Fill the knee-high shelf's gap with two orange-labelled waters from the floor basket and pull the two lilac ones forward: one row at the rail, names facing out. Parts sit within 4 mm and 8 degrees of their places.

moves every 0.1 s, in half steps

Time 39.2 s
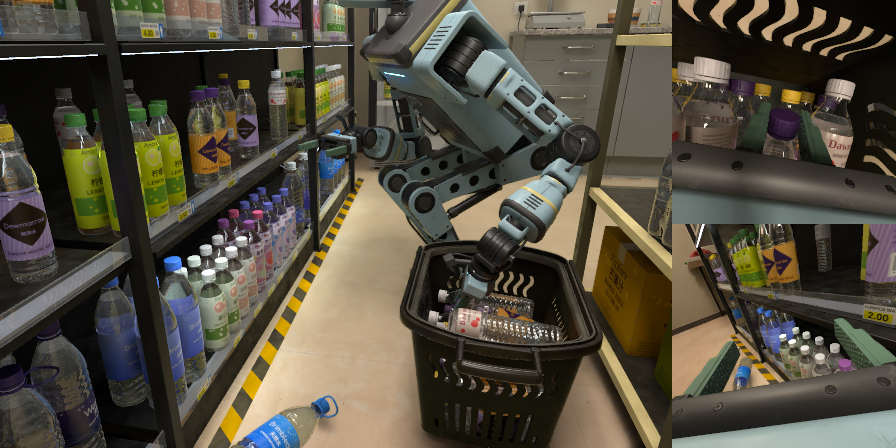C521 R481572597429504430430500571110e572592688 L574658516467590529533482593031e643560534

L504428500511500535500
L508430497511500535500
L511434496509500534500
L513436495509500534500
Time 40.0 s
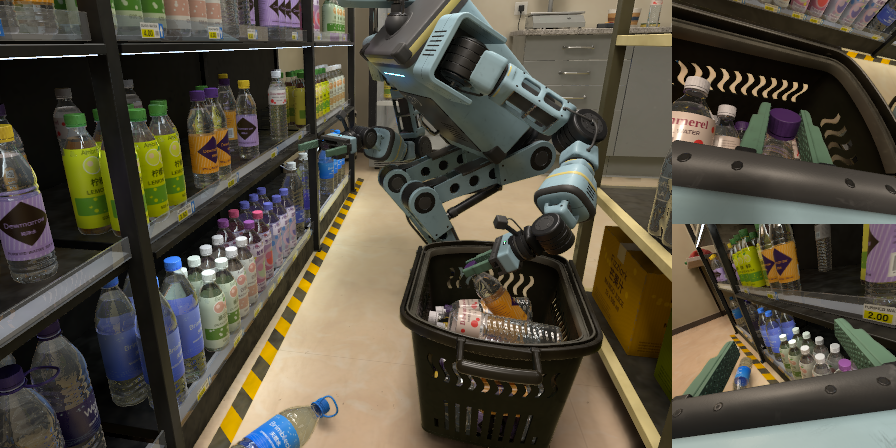C521 R481572597429504430430500571110e572592688 L578629515426554540541489590031e651554547

L484422497507502529500
L470412498505502528500
L459404499504500526500
L454398500505496524500e508490512
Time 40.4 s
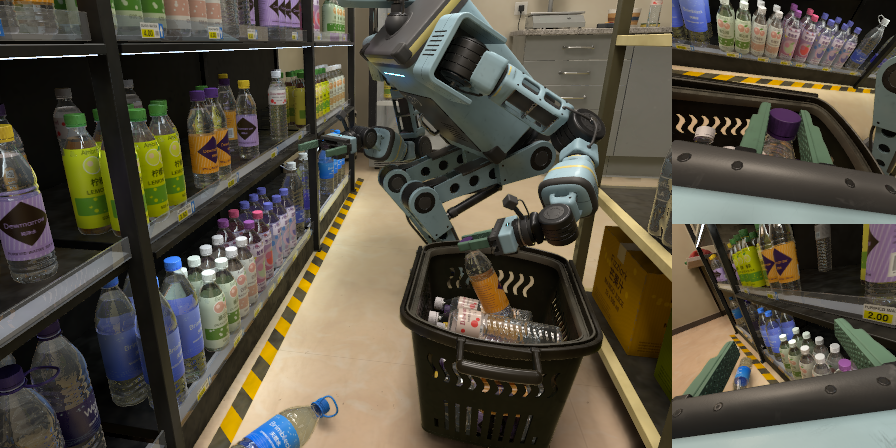C521 R481572597429504430430500571110e572592688 L572611514417535543544495589031e651554550

L458394497502492525500e510488517
L463394495502486525500e509490528
L466392492503482523500
L470394493505480519500
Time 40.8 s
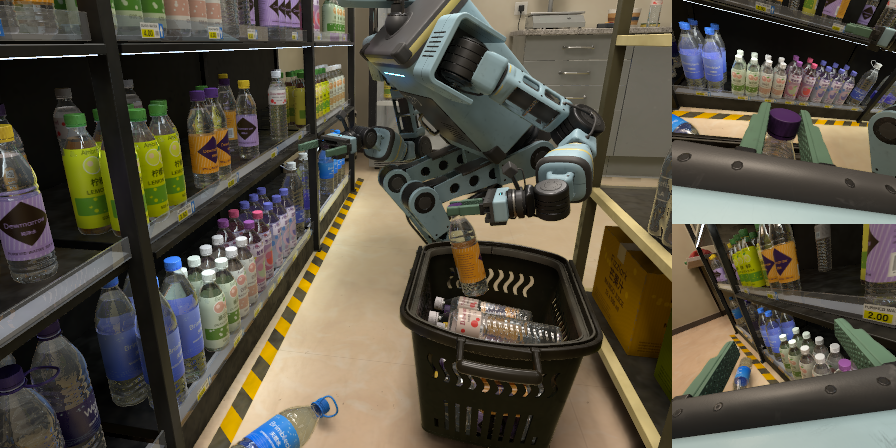C521 R481572597429504430430500571110e572592688 L564588513408518535536500593031e653552556

L471398496505480519500
L466406503505484518500e502496529
L458416510506492516500e501498512
L447428520507502514500e496506489
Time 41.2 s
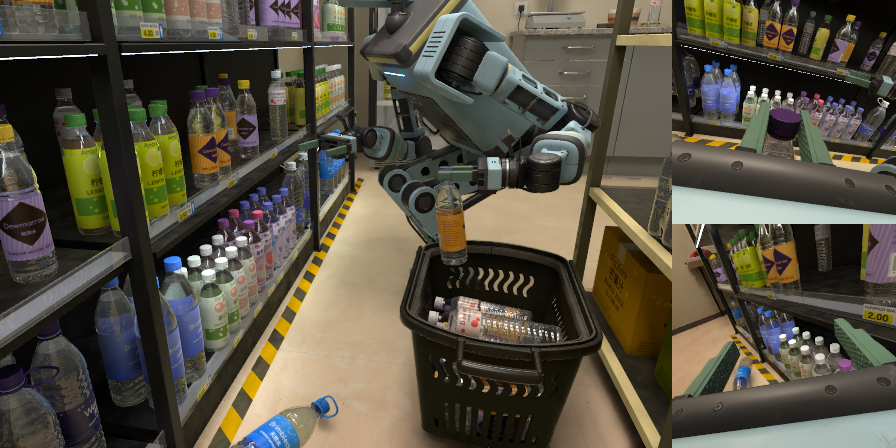C521 R481572597429504430430500571110e572592688 L556568513403505525525500597031e654552562

L437440529508510512500e491514470
L426452539506520511500e486518443
L419462545505528509500
L415466550503534508500
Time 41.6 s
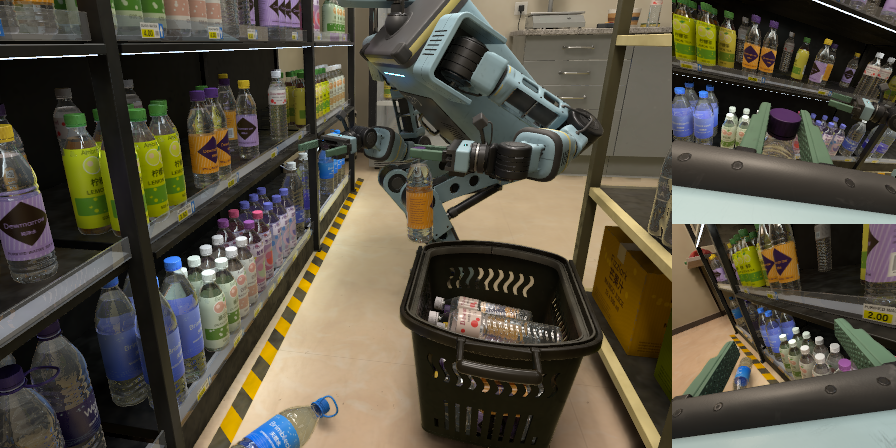C521 R481572597429504430430500571110e572592688 L541557521408495538538499592031e651556550

L411468553504536506500
L410468555504534506500
L413466554504532506500e428522392
L416464552502528505500e420514395
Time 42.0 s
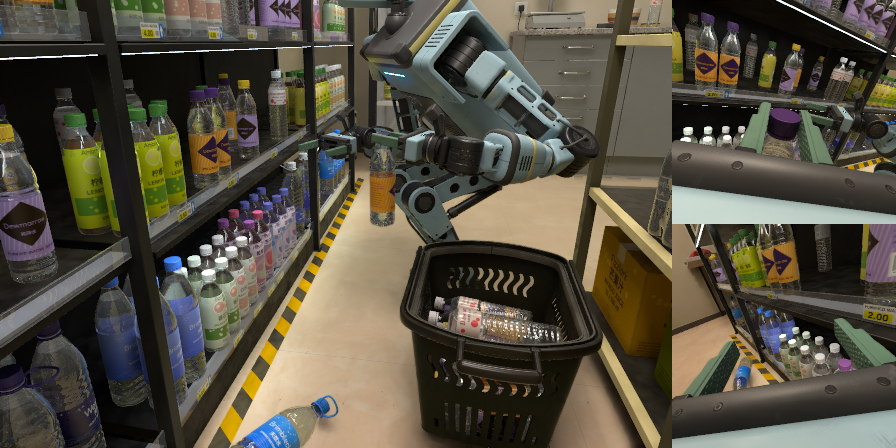C521 R481572597429504430430500571110e572592688 L522550533421490561561499579031e637562527

L416462552501526503500e410510401
L417460551501520503500e404504410
L417456549501516503500e402494415
L419452550500512500500e401484422
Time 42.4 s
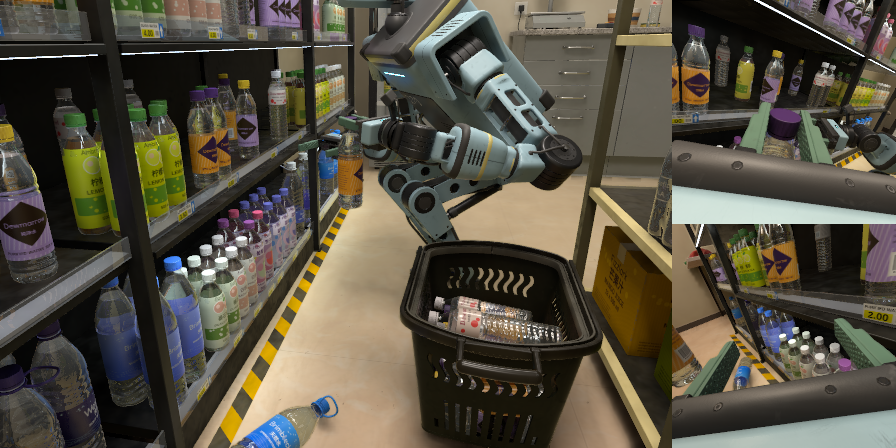C521 R481572597429504430430500571110e572592688 L504541544433488573574500568031e617563507

L422448549498508499500e399474427
L427452547498506499500e404468436
L431454544500504500500
L434454541500504500500e403478466
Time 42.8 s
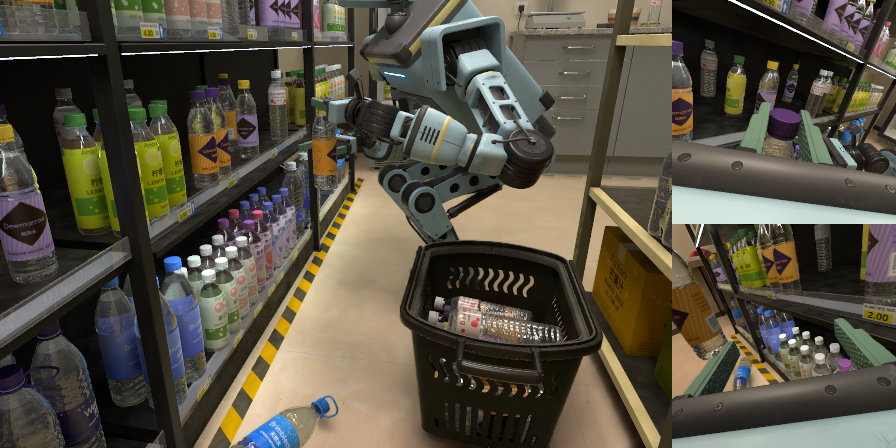C521 R481572597429504430430500571110e572592688 L488531555437489577577500563031e595557493

L433454538498504499500e400496484
L432452540498504499500e392510503
L428450545500504500500e384514515
L424448548500504500500e383502516
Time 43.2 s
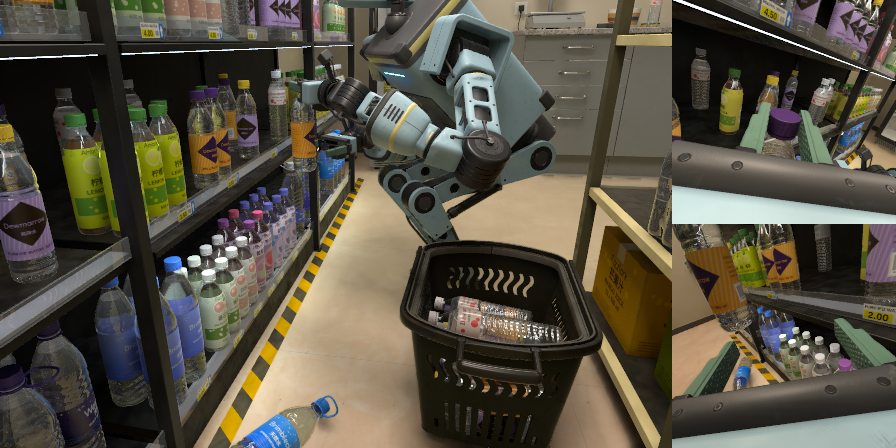C521 R481572597429504430430500571110e572592688 L473521564440491580580500560031e572557493

L431452542500504500500e397488516
L443460534500504500500
L462474522
L479484513
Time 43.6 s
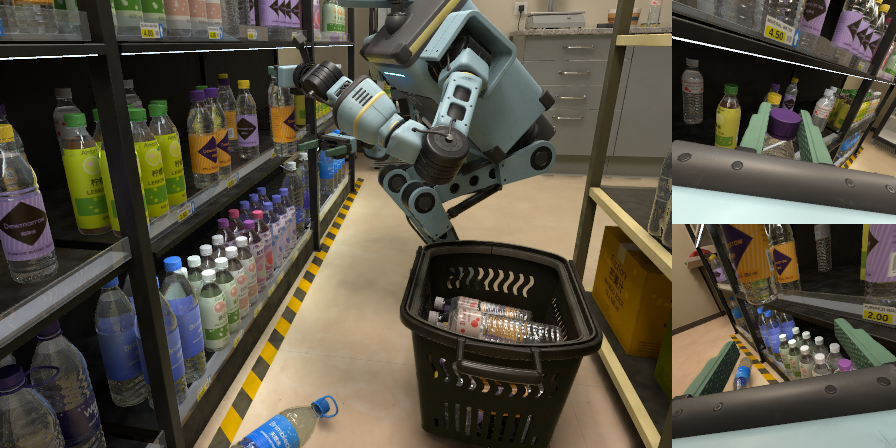C521 R481572597429504430430500571110e572592688 L461513572442491581582500558031e554555496

L494490504500500500500
L498494499
L498498499
hold
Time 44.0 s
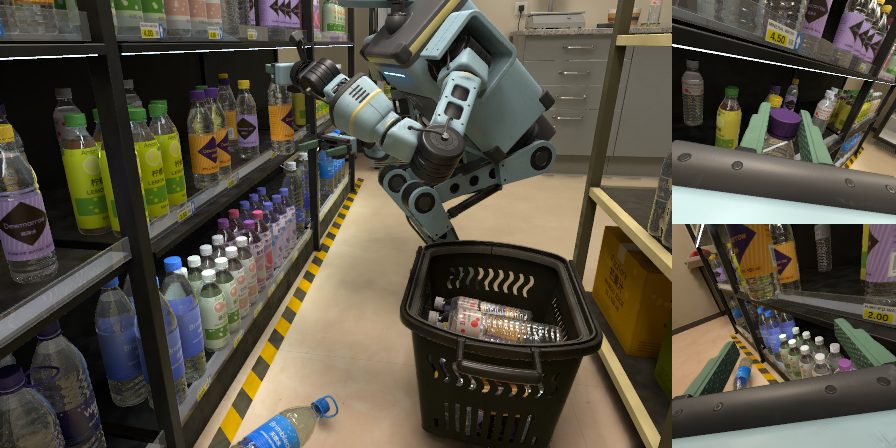C521 R481572597429504430430500571110e572592688 L461513572443492581582500558031e553554496

hold
L494498504502502501500
L483498510
L464500521502502501500
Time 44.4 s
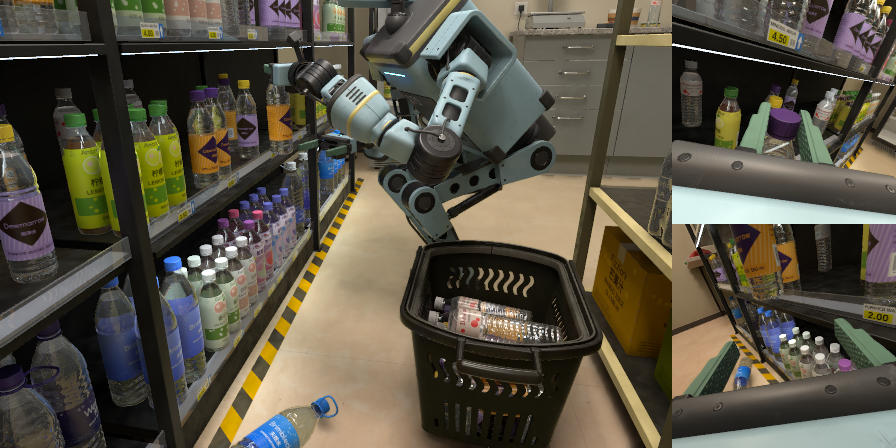C521 R481572597429504430430500571110e572592688 L459513573443491582582500557031e551555497

L451500531502504501500
L437502538502506501500
L429502541502506501500
L426502544501504503500
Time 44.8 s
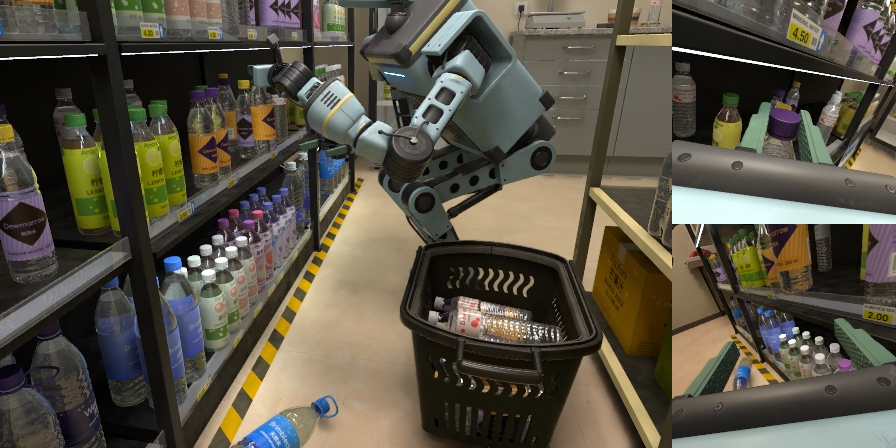C521 R481572597429504430430500571110e572592688 L446513581447490584585500553031e537557507

L429504543501504503500e435494552
L438508536502504501500
L452516529502504501500
L476526516
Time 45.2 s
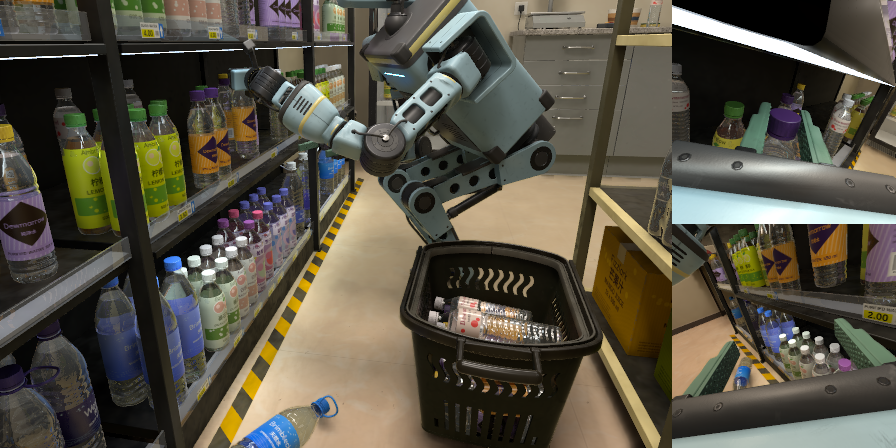C521 R481572597429504430430500571110e572592688 L433515589450490586586500551031e526557518

L491530505500500500500
L500528500
L502518501
L502508501
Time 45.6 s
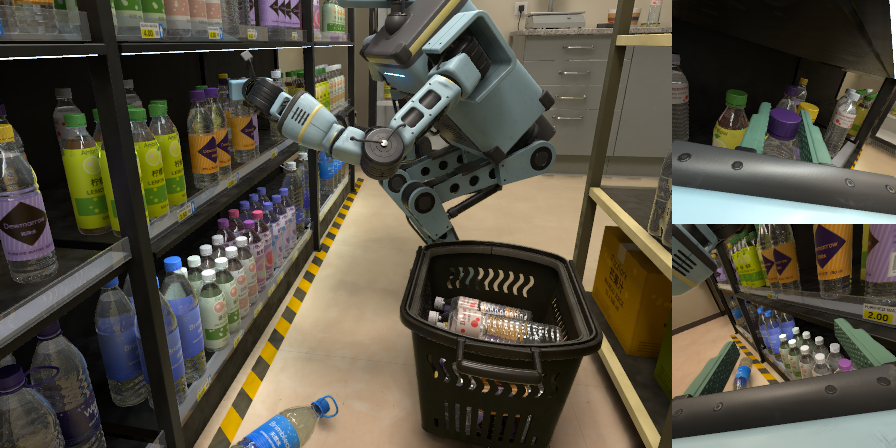C521 R481572597429504430430500571110e572592688 L431522590450490586587500550031e526560520

hold
hold
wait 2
L503498499
hold
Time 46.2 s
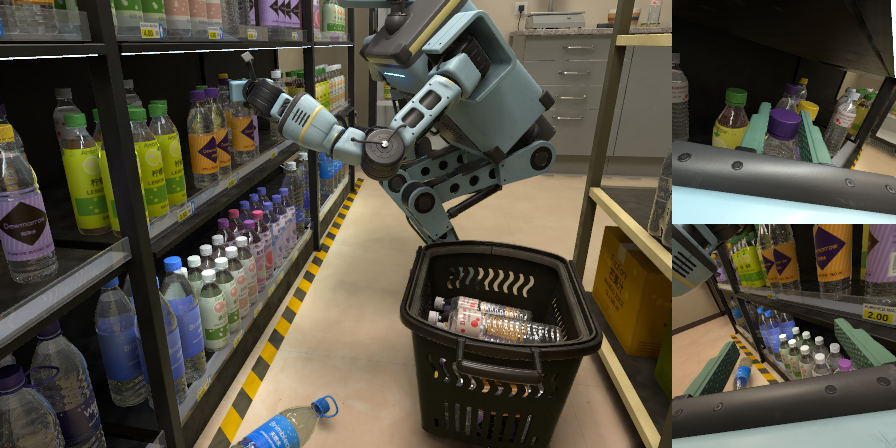C521 R481572597429504430430500571110e572592688 L432522590450490586587500550031e527560520

L503500499
L502504501
L502506501
L500504500
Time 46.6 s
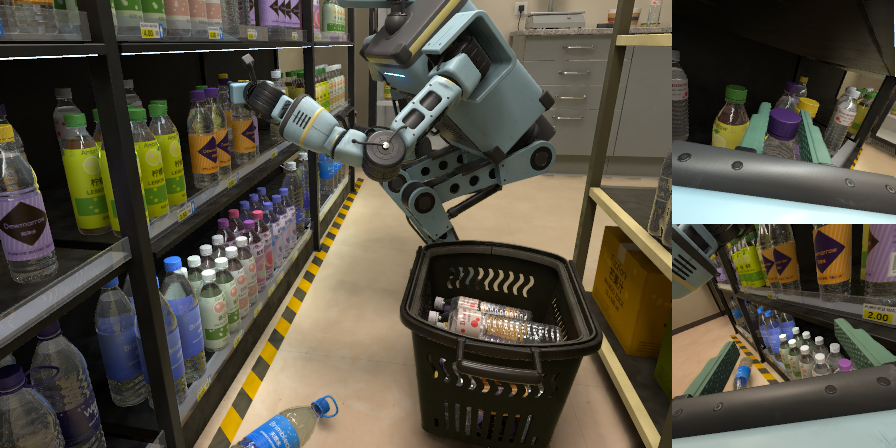C521 R481572597429504430430500571110e572592688 L432524590450490586587500550031e527561521

L500502500
L500502500
L500504500500500500515
hold
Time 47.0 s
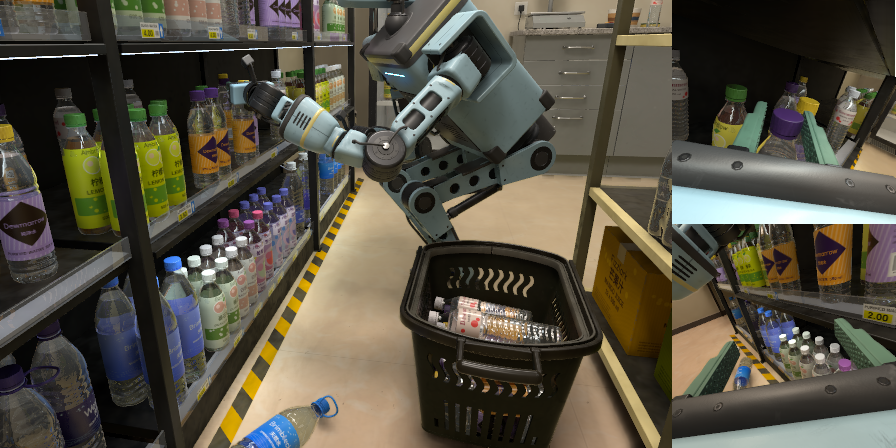C521 R481572597429504430430500571110e572592688 L432524590450489586587500550046e527561521

hold
hold
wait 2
L506500492
L513500481
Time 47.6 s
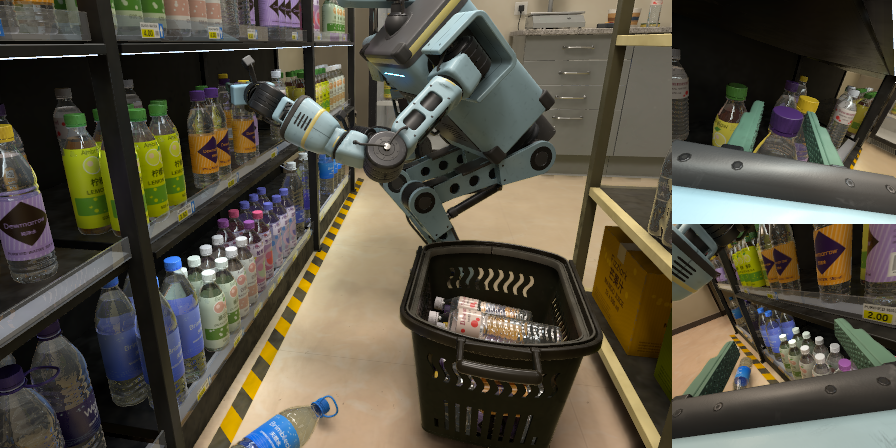C521 R481572597429504430430500571110e572592688 L433524589450489586587500550046e528561520

L522500464
L532500448e536502463
L542506433498500499500e549502454
L549512428496498498500e560504452
